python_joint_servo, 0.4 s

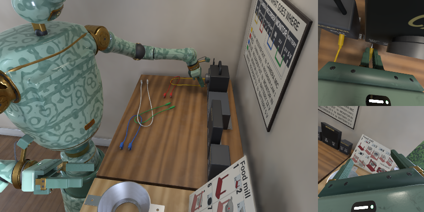R joints -14 39 24 143 -126 46 -60, 418 -272 1167, 87 49 -9, 44 -65 62, 110. L joints 8 56 8 71 77 -74 18, 437 651 896, 42 12 -90, 30 -95 1, 11. Torso joints 393. Base. Camera 744 -469 1632, -38 69 -62, 89 46 -3
right.servo_j([-0.251, 0.679, 0.413, 2.498, -2.207, 0.804, -1.047])
right.gripper.move(0.110)
left.servo_j([0.138, 0.983, 0.139, 1.236, 1.348, -1.292, 0.307])
left.gripper.move(0.011)
torso.move(0.393)
base.move(0.000, 0.000, 0.000)

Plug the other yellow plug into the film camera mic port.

right.servo_j([-0.250, 0.679, 0.412, 2.497, -2.206, 0.804, -1.047])
left.servo_j([0.188, 0.975, 0.114, 1.198, 1.339, -1.294, 0.292])
left.gripper.move(0.000)
